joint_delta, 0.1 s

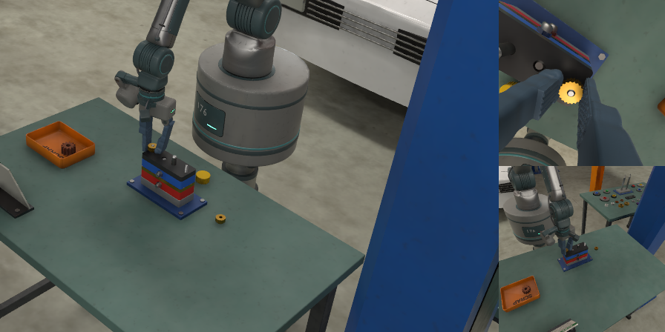R joints -19 32 119 0 30 171, 473 156 120, 0 0 -100, 48 -88 0, 23. Torso joints 244. Base. Camera 1369 1477 1170, -57 -60 -56, -77 62 12

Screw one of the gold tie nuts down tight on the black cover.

R499501499499501501511 B500500500
